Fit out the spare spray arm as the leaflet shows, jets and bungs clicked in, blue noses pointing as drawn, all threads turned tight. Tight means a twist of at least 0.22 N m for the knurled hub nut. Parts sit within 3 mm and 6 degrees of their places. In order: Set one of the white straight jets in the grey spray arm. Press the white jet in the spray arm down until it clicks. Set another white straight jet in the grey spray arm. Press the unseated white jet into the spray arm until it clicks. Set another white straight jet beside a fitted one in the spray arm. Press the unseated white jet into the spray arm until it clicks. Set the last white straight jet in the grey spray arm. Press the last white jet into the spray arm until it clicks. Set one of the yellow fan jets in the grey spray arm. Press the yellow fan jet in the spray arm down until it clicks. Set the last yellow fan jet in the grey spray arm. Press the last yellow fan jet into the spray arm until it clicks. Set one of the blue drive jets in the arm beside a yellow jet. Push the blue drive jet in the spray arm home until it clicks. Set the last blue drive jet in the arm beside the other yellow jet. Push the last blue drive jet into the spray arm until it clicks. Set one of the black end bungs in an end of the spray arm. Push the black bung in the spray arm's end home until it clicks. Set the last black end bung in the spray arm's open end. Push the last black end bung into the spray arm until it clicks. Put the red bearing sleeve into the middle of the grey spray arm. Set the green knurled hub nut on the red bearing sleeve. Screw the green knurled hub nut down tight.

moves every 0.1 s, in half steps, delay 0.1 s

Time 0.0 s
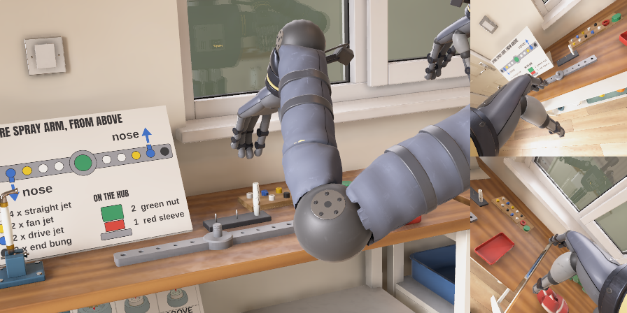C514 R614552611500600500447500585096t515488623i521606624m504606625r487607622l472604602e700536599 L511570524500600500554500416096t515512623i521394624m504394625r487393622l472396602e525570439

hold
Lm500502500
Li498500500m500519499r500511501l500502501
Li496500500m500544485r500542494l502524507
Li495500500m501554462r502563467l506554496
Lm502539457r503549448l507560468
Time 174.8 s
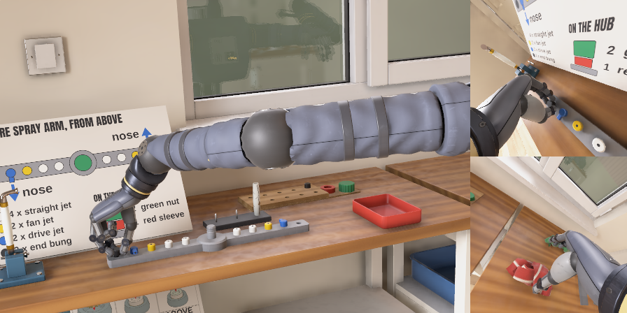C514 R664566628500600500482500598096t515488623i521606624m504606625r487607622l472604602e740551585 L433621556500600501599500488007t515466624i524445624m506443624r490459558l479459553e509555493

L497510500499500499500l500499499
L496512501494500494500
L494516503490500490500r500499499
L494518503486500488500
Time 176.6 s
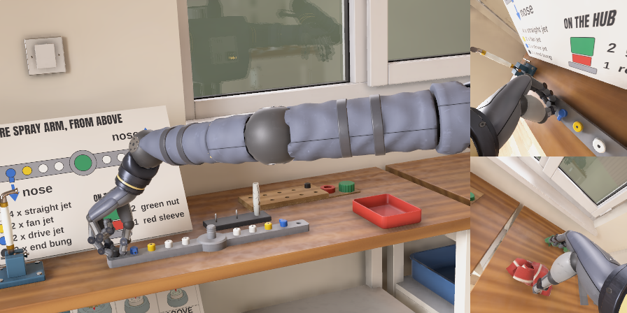C514 R664566628500600500482500598096t515488623i521606624m504606625r487607622l472604602e740551585 L432621556509599492599490488007t516466623i524445624m506443623r490457556l478458551e511556503

L500498500t501487496
Lt501490497i499504498m500504498
Lt500497499i500502499m500502499
Lt500501500i500499500m500499500
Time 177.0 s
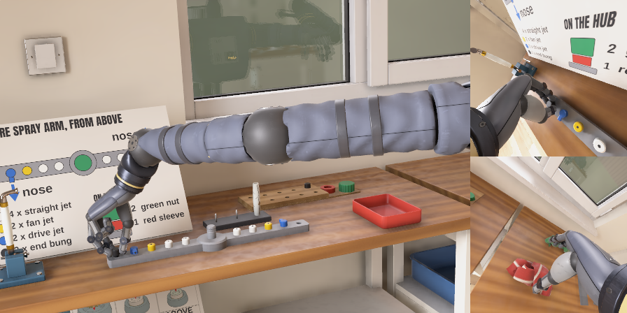C514 R664566628500600500482500598096t515488623i521606624m504606625r487607622l472604602e740550585 L432621556509599492599490488009t516467624i524444624m506442624r490457556l478458551e510556503

Lt500502500i500499500m500499500
L501498499t500501500
L501486499t500502500i500498500m500498500
L500474500501500501500t500503500i500496500m500496500
L500470500506500506500
L501474499510500510500i500495500m500497500r500502504l500502502
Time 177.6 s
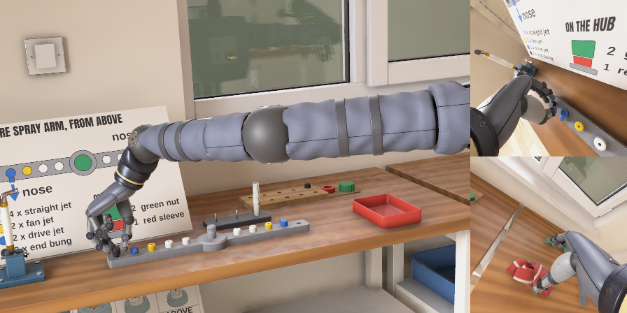C514 R664566628500600500482500598096t515488623i521606624m504606625r487607622l472604602e740550585 L432618556509599492599490488015t516470624i524441624m506439624r490457556l478458551e510555502

L502484496511500512500i500496501l501502503
L502494496510500510500i500497501m500498501r500502507l501502504
L501500499507500504500t500501501i500498501l501501505
Li500499500r500500504
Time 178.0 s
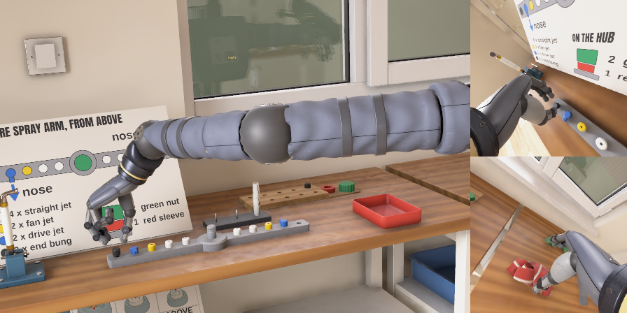C514 R664566628500600500482500598096t515488623i521606624m504606625r487607622l472604602e740550585 L432614556501600499599499487020t516471624i524436625m506436625r490459560l479460554e509553494

Lr500500502l500500503
L500498500r500500502
hold
Lr500500501l500500501
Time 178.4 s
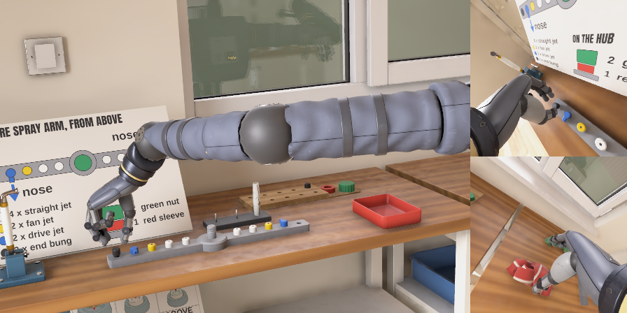C514 R664566628500600500482500598096t515488623i521606624m504606625r487607622l472604602e740550585 L432614556501600500599499487022t515472625i524435625m506435625r490459565l479461559e509553493

hold
L492502500500500503500
L482506498
L477508497
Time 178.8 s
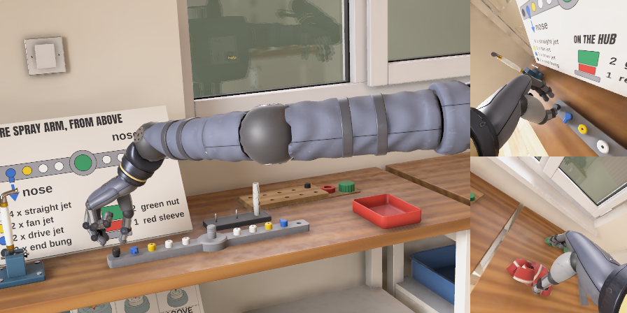C514 R664566628500600500482500598096t515488623i521606624m504606625r487607622l472604602e740550585 L431615556499600500599501487022t515472625i524435625m506435625r490459566l478461560e509553493

L480508497
L487506498
L497506500
L500508500
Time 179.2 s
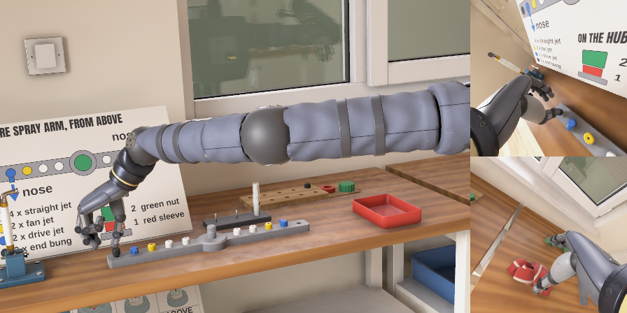C514 R664566628500600500482500598096t515488623i521606624m504606625r487607622l472604602e740550585 L427616556500600500599500487022t515472625i524435625m506435625r490459566l478461560e510554497

L500512500
L500512500
L500516500
hold
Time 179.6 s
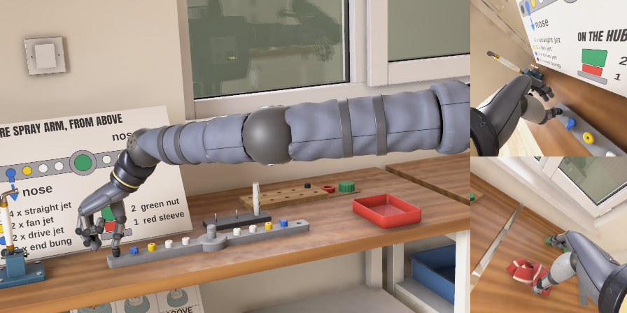C514 R664566628500600500482500598096t515488623i521606624m504606625r487607622l472604602e740550585 L428617555499600501599501487022t515471624i524435625m506435625r490459566l478461560e510555497

hold
hold
hold
L496516501
hold
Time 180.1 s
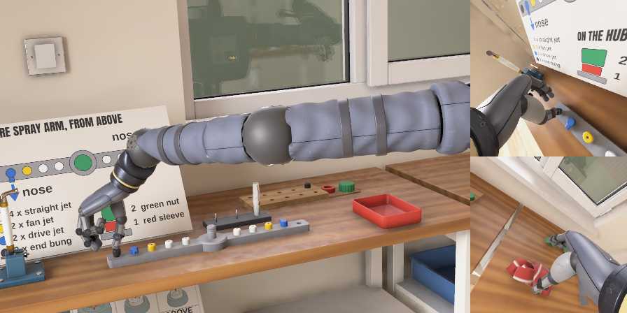C514 R664566628500600500482500598096t515488623i521606624m504606625r487607622l472604602e740551585 L428617555500600501599500487022t515472624i524435625m506435625r490459566l478461560e510555497

L493518501t500499500
hold
hold
L496518501
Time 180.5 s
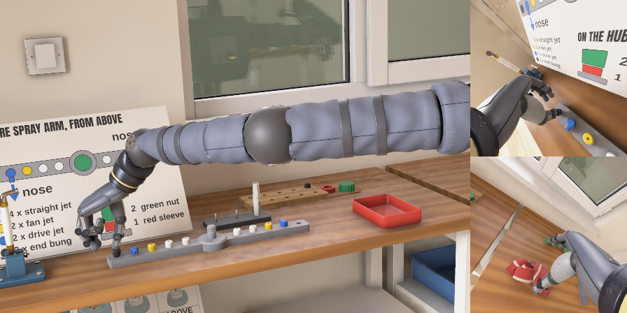C514 R664566628500600500482500598096t515488623i521606624m504606625r487607622l472604602e740550585 L427617556500600501599500487024t514473625i524435625m506435625r490459566l478461560e510555498

Lt501497500
hold
L494516500t501496500
L497502500
L500488500t502496499
L500484500
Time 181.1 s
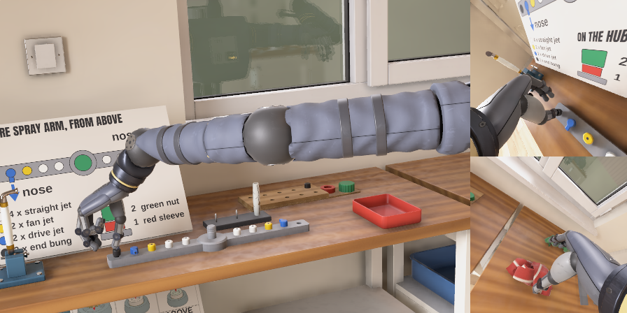C514 R664566628500600500482500598096t515488623i521606624m504606625r487607622l472604602e740551585 L427617556500600500599500487022t514472625i524435625m506435625r490459566l478461560e510555498

L503484500t500501500
hold
hold
L499502499
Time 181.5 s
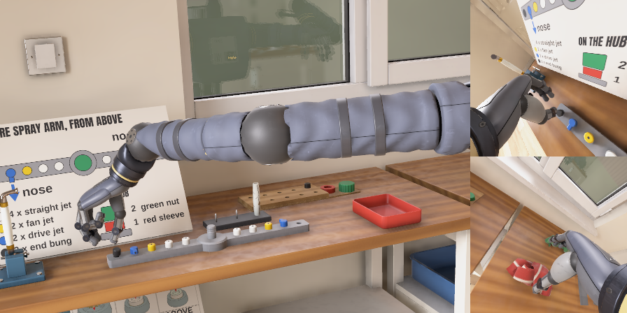C514 R664566628500600500482500598096t515488623i521606624m504606625r487607622l472604602e740550585 L428614556499600500599501487021t515471624i524435625m506435625r490459566l478461560e510554497

hold
hold
hold
hold
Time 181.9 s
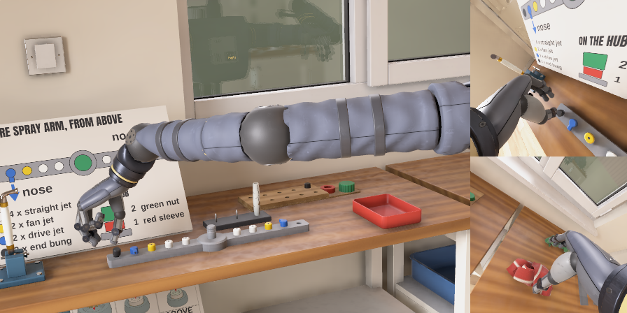C514 R664566628500600500482500598096t515488623i521606624m504606625r487607622l472604602e740550585 L427615556499600500599501487021t515471624i524435625m506435625r490459566l478461560e510554497

L500500500
hold
L501498499
hold
hold
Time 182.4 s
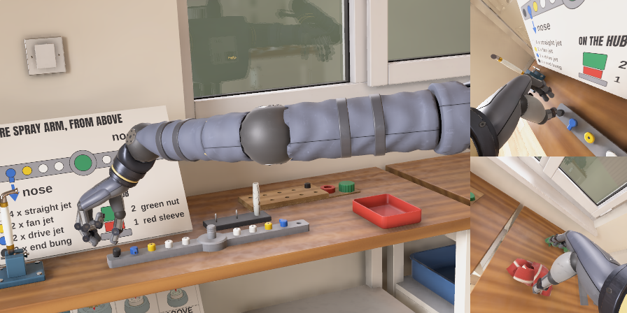C514 R664566628500600500482500598096t515488623i521606624m504606625r487607622l472604602e740550585 L428614556499600500599501487021t515471624i524435625m506435625r490459566l478461560e510554496

L511500500499500499500
L521502499
L526512498
L524524496
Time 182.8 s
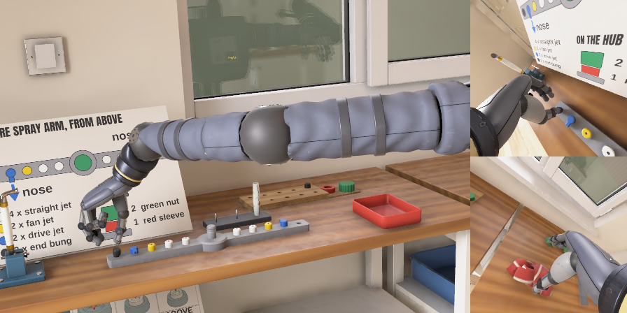C514 R664566628500600500482500598096t515488623i521606624m504606625r487607622l472604602e740550585 L430615556500600500599500487021t515471624i524435625m506435625r490459566l478461560e509554494

L516526499
L506522500
L500512500
hold
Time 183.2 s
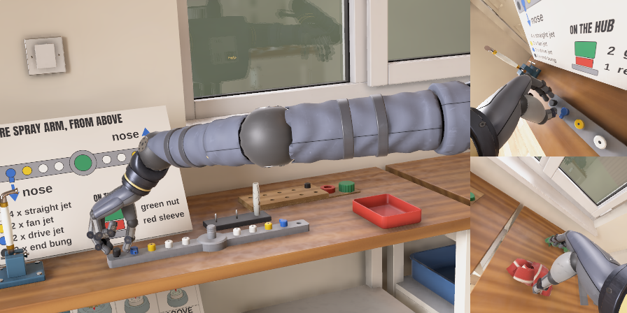C514 R664566628500600500482500598096t515488623i521606624m504606625r487607622l472604602e740550585 L433620555500600500599500487021t515471624i524435625m506435625r490459566l478461560e509554492

hold
Lt500496500i500504500m500504500
Lt500495500i500505500m500505500
Lt500495500i500505500m500505500
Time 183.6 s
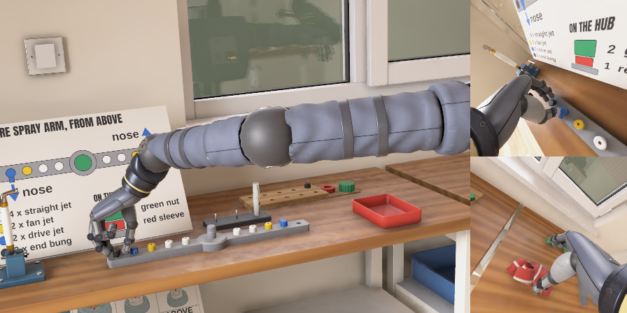C514 R664566628500600500482500598096t515488623i521606624m504606625r487607622l472604602e740550585 L433620555500600500599500487017t515469624i524437625m506437625r490459566l478461560e509554492

Lt500495500i500505500m500505500
Lt500501500i500505500m500505500
Lt500501500i499500500m500505500
Lt500494498i499503499m500502499
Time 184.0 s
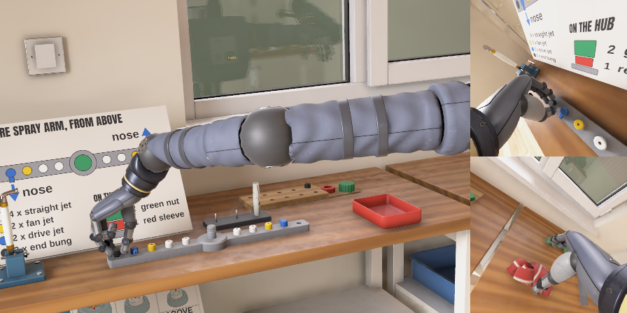C514 R664566628500600500482500598096t515488623i521606624m504606625r487607622l472604602e740550585 L433620555500600500599500487011t515468625i524441626m506443626r490459566l478461560e509554492

Lt501482495i499506498m500504497r500500498l501500498
Lt502479493i499508497m500505496r500500497
Lt502482494i498509497m500507497r500500497l501499497
L500500500m500508496r500500497
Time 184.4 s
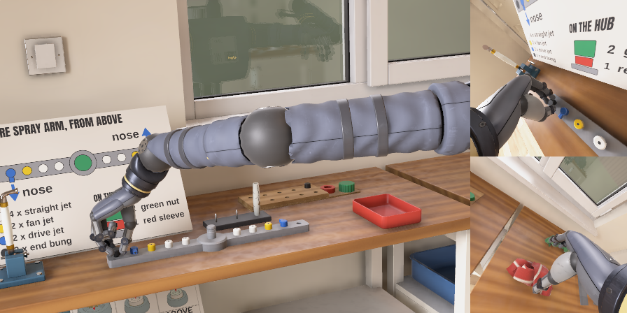C514 R664566628500600500482500598096t515488623i521606624m504606625r487607622l472604602e740550585 L433620555500600500599500487007t515464624i524441626m506443625r490459563l479461558e509554492

L500502500r500500497l501500498
L500506500r500500497l500500498
L500508500
L499510501t503481493i498511496m499508496r500500497l500500498
Lt503478492i498512496m499510496l500499498
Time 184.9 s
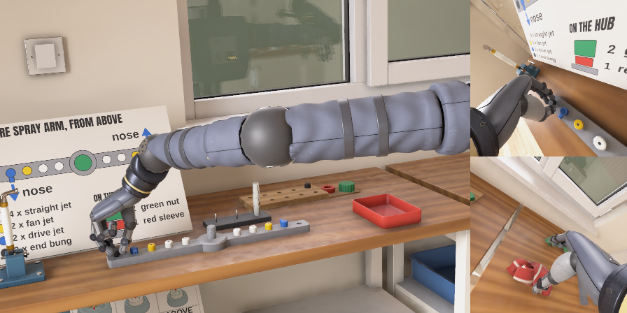C514 R664566628500600500482500598096t515488623i521606624m504606625r487607622l472604602e740550585 L433620555500600500599500487007t515464624i524441626m507443625r490460560l479460555e509554493

L500510500t503476490i498513495m499510495r500499498l500499498
Ll500499498
Lr499499499
L499510501497500497500r499499499l500499499
L496512501495500491500
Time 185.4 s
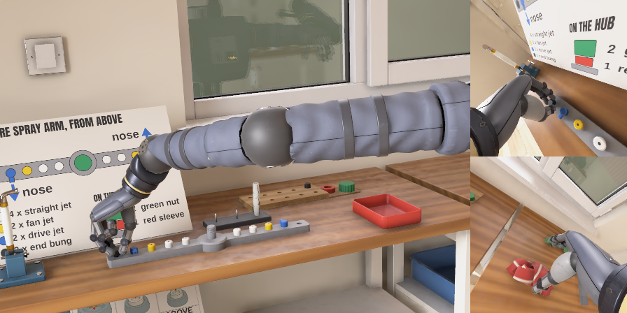C514 R664566628500600500482500598096t515488623i521606624m504606625r487607622l472604602e740550585 L433620555500600500599500488006t515464624i525442625m506444624r490459557l478459552e509554493

L494516503493500484500
L493520504492500480500m500509496r500499499
L493522504491500481500
L497522503493500487500
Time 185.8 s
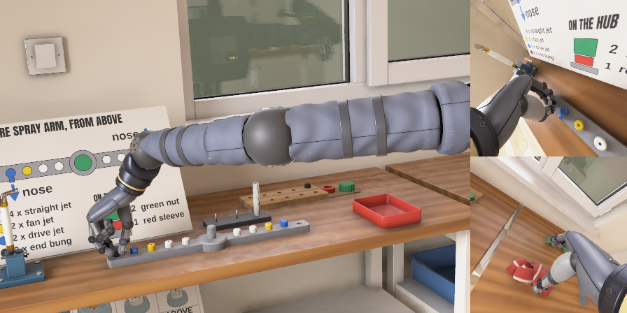C514 R664566628500600500482500598096t515488623i521606624m504606625r487607622l472604602e740550585 L432621555509600497599491488006t514464624i525442625m506444624r490458556l478458551e510556500

hold
hold
L500522503493502498500
L498522504489502497500
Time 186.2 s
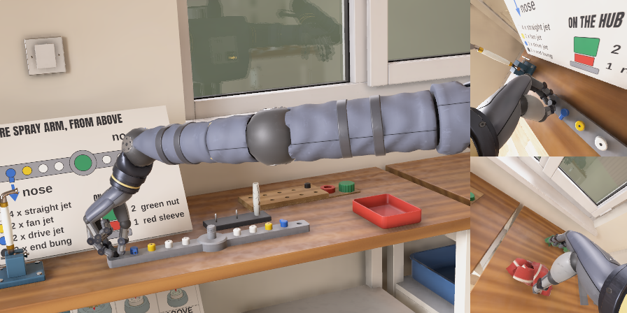C514 R664566628500600500482500598096t515488623i521606624m504606625r487607622l472604602e740551585 L432621555514599495598486489006t514464624i525443625m506444624r490457556l478458551e511557505

L498522507486502494500
L500522506486502494500
L501522504
hold
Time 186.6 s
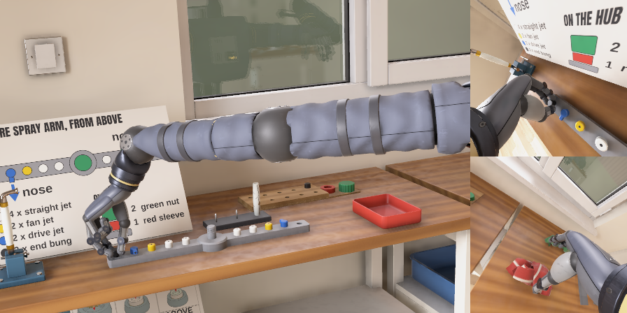C514 R664566628500600500482500598096t515488623i521606624m504606625r487607622l472604602e740550585 L432621556516598487598483489006t514465624i524443625m506445624r490457556l478458551e513558514

hold
L501516501t503478492i497509497
L501510501t503480493i498508497m500507497
L500504500t503482493m500507497
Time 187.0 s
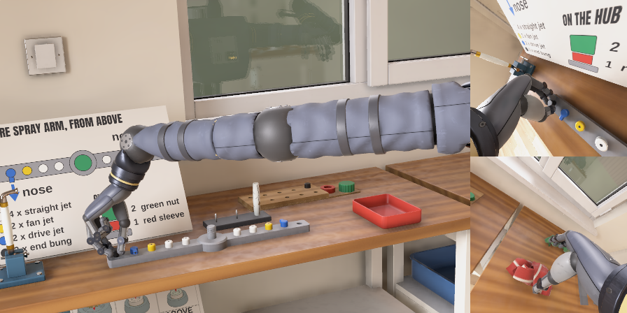C514 R664566628500600500482500598096t515488623i521606624m504606625r487607622l472604602e740551585 L432621556516598487598482489006t514465624i524443625m506444624r490457556l478458551e513558515

L500498500t503483494i498508497m500506497
L500498500i498508498
Lt502488496i498506498m499505498
Lt500496499i499502499m500502499
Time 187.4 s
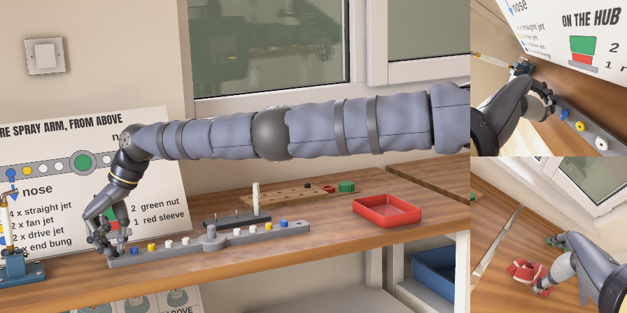C514 R664566628500600500482500598096t515488623i521606624m504606625r487607622l472604602e740551585 L432620556517598486598481489007t514464624i525442625m507444625r490457556l478458551e513558514

Lt500501500i500500499m500499500
Lt500502500i500499500m500498500
Lt500503500i500498500m500497500
hold
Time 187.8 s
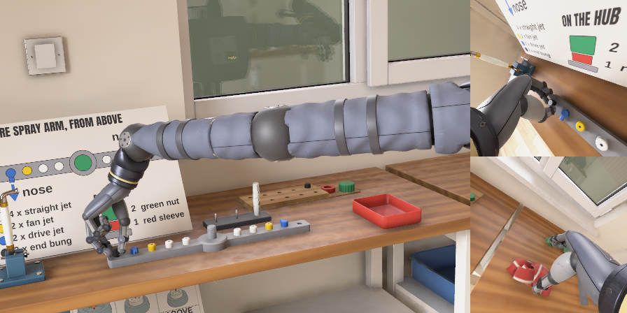C514 R664566628500600500482500598096t515488623i521606624m504606625r487607622l472604602e740550585 L432620556517597485598481489011t514467624i525440625m506442625r490457556l478458551e513558515

L501498499t500503500i500496500m500496500r500500501
L501492499t500504500i500496500m500495500r500502503l500500503
L500484500501500501500t501503500r500502506l500501504
L500482500506500506500i499498500m500497500r500501504l501502506
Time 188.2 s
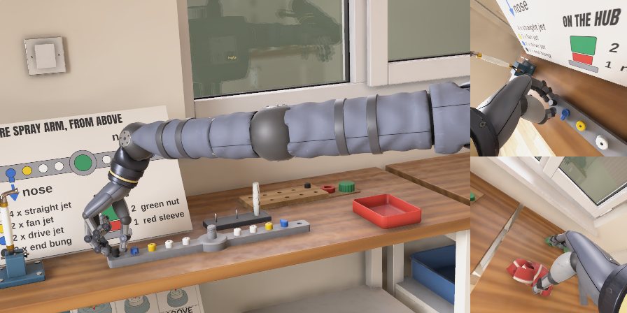C514 R664566628500600500482500598096t515488623i521606624m504606625r487607622l472604602e740550585 L432619556517598486598482489019t514471624i525436625m506437625r490459558l478458553e513557514

L501484499510500513500
L503484494514500517500r500500502l500500502
L503484494515500516500l500500502
L503488497514500514500r500500502
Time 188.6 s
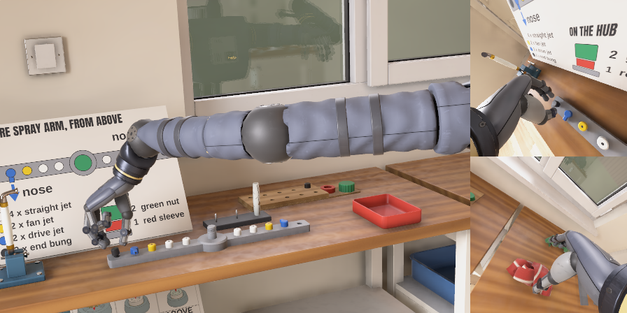C514 R664566628500600500482500598096t515488623i521606624m504606625r487607622l472604602e740550585 L432616555507600493599493487022t515471624i524435625m506435625r490459562l478460557e510555501

L503494500511500512500r500500502
Lr500500502
L500500500r500500502l501501501
hold
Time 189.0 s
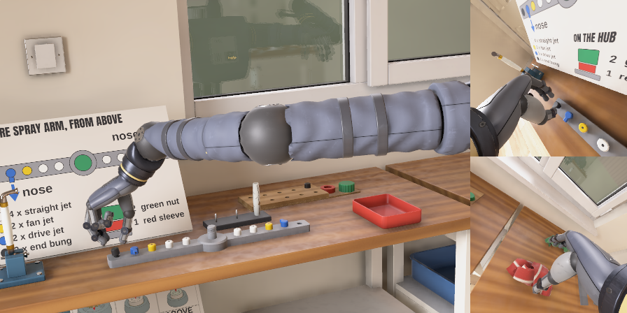C514 R664566628500600500482500598096t515488623i521606624m504606625r487607622l472604602e740550585 L432614556500600499599500487022t515471624i524435625m506435625r490459565l478460559e509553493

hold
hold
L492502500
L483504500501500501500
L479506501
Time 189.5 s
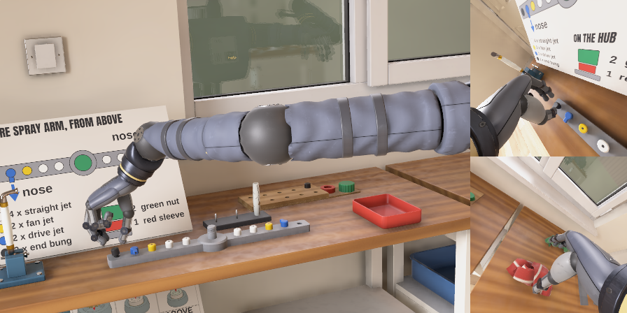C514 R664566628500600500482500598096t515488623i521606624m504606625r487607622l472604602e740550585 L431615556500600499599500487022t515472624i524435625m506435625r490459566l479461560e509553494

L480506502
L489506503
L497506500
L499510499
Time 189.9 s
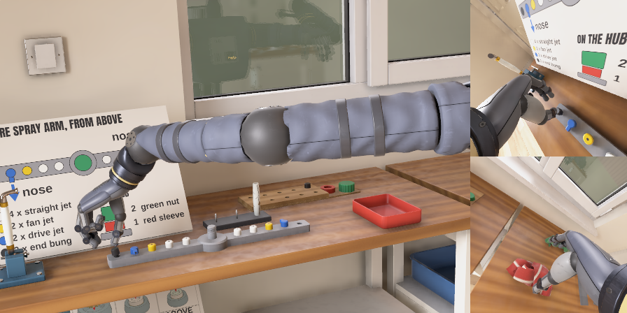C514 R664566628500600500482500598096t515488623i521606624m504606625r487607622l472604602e740550585 L427616556500600500599500487022t515472624i524435625m506435625r490459566l479461560e510555498

L500512500
L500512500
L500514500
hold
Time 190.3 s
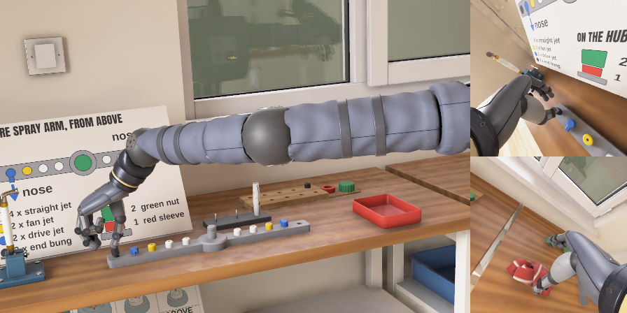C514 R664566628500600500482500598096t515488623i521606624m504606625r487607622l472604602e740550585 L427617556500600500599500487021t515471624i524435625m506435625r490459566l479461560e510555498

L497514500t500502501
hold
Lt500503501
hold
L497518500t500503501
L496522501
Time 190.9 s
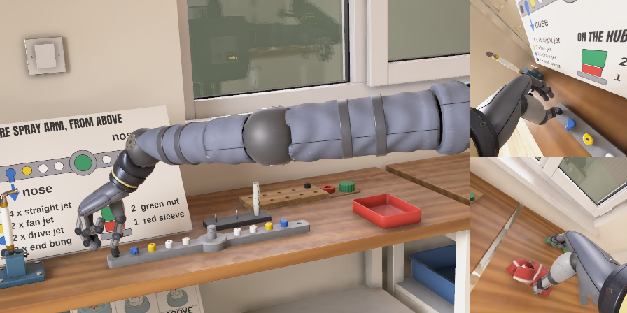C514 R664566628500600500482500598096t515488623i521606624m504606625r487607622l472604602e740551585 L427617556500600501599500487021t515470624i524435625m506435625r490459566l479461560e510555498

L496524501t500503501
L496528501
Lt500504501
L494528500497500500500t500504502
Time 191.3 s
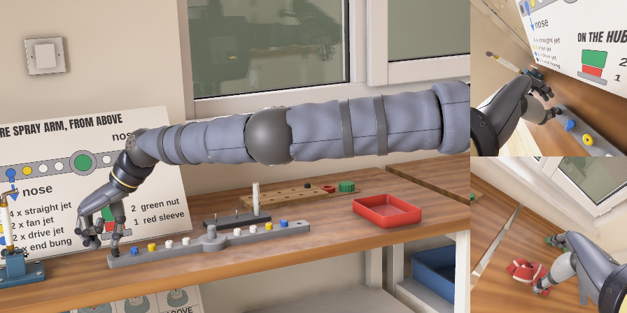C514 R665566628500600500482500598096t515488623i521606624m504606625r487607622l472604602e740550585 L427617556500600501599500487021t515470624i524435625m506435625r490459566l479461560e510556499

Lt500505502
hold
hold
L497532500
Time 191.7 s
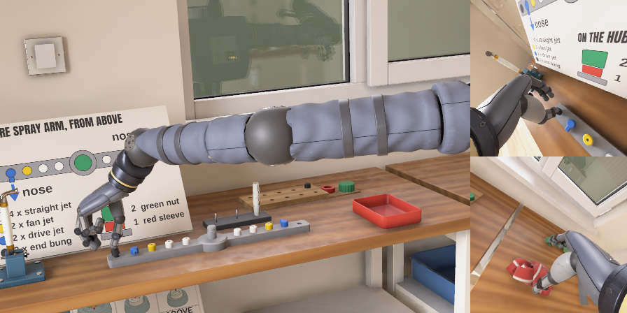C514 R665566628500600500482500598096t515488623i521606624m504606625r487607622l472604602e740551585 L427617556501600501599499488021t515470624i524435625m506435625r490459566l479461560e510556500

L497534500t499506501
L494536500
L493536498
Lt498507502
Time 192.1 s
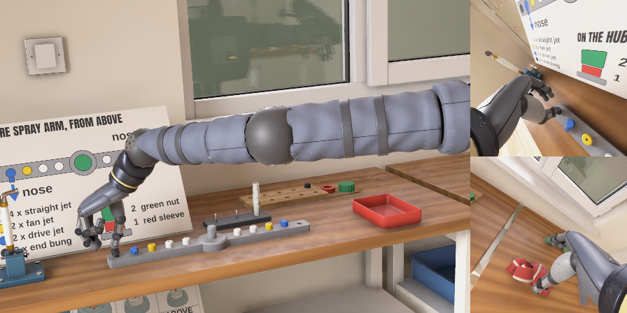C514 R665566628500600500482500598096t515488623i521606624m504606625r487607622l472604602e740550585 L427617556501600502599500488021t516470624i524435625m506435625r490459566l479461560e510556500

hold
Lt498507502
hold
Lt497508502
L494538497
hold
L496540496t497509502
L494542494
Lt496510502
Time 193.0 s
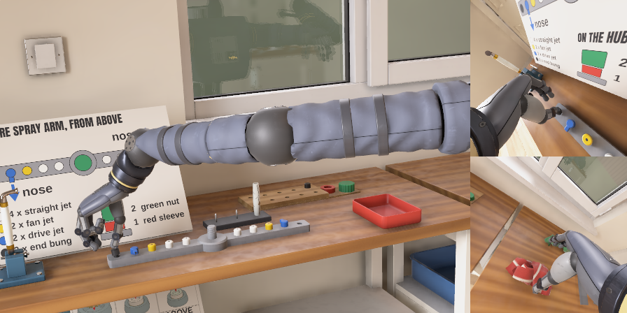C514 R665566628500600500482500598096t515488623i521606624m504606625r487607622l472604602e740550585 L427617556501600502599500488020t516470624i524435625m506435625r490459566l479461560e510556500

hold
Lt495511501
hold
Lt495512501
Lt494512502
L494540494
L496540493
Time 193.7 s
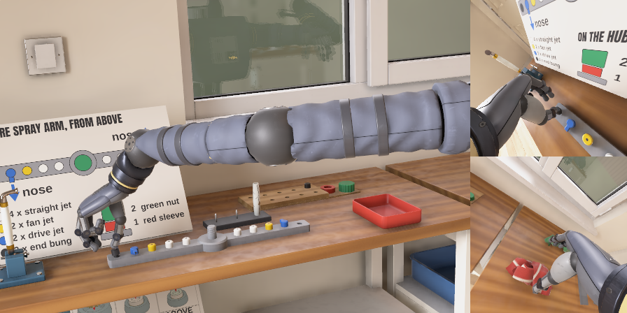C514 R665566628500600500482500598096t515488623i521606624m504606625r487607622l472604602e740550585 L427617556501600502599499488021t516470623i524435625m506435625r490459566l479461560e510556500

L496542493t494513502
Lt493514502
Lt493514503
Lt492514503
Lt492515503
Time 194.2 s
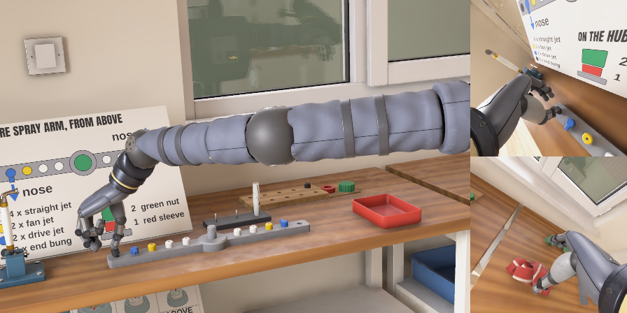C514 R665566628500600500482500598096t515488623i521606624m504606625r487607622l472604602e740550585 L428617556501600502599500488020t517469624i524435625m506435625r490459566l479461560e510556499

hold
Lt492516502
L496538496
L497518500t501498499
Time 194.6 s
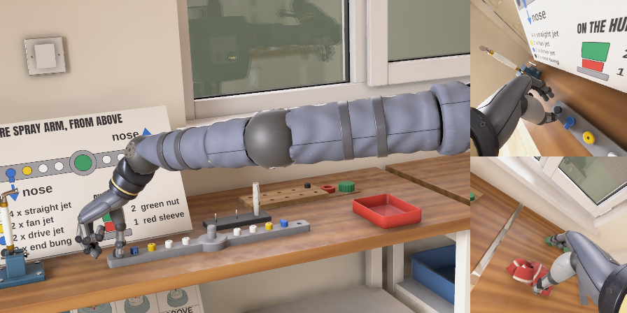C514 R664566628500600500482500598096t515488623i521606624m504606625r487607622l472604602e740551585 L427621555501600501599499488034t509484626i524435625m506435625r490459566l479461560e510557499

Lt504492499
Lt504491499
Lt505491499
Lt506489498
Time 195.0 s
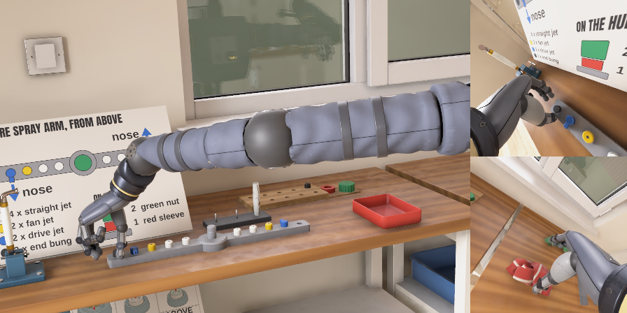C514 R664566628500600500482500598096t515488623i521606624m504606625r487607622l472604602e740550585 L428621554501600500599499488032t510481625i524435625m506435625r490459566l479461560e510557499

Lt506487498
Lt506488498
L497512500t505490498
Lt504492499
